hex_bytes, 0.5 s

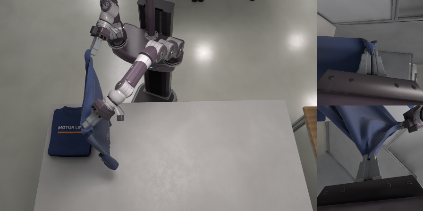R -321 1032 774, -38 38 -84, 61 -58 -54, 4. L -313 1056 409, -72 32 -62, -40 -92 0, 7. Base. Camera 1732, -1 90 43, 100 1 0

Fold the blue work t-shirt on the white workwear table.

800800800800800800F71800800800800800800F77800800800
